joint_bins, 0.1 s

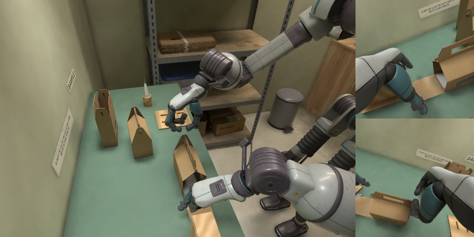R joints 61 16 -41 105 21 -88 57, 753 43 186, 3 28 -96, 100 -8 1, 3, tips 24 41 133, 27 75 135, 9 54 93. L joints 44 39 -22 103 40 -70 34, 744 263 87, 0 -25 -97, -100 -4 1, 84, tips 21 14 152, 22 -126 154, 8 -54 94. Torso joints 504. Base. Camera 895 598 697, -16 -77 -62, -98 21 0

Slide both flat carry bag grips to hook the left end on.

128 127 127 127 127 128 128 6 128 128 128 128 128 128 128 128 128 128 128 128 128 128 128 128 180 128 127 128 128 129 129 128 128 128 128 128 128 128
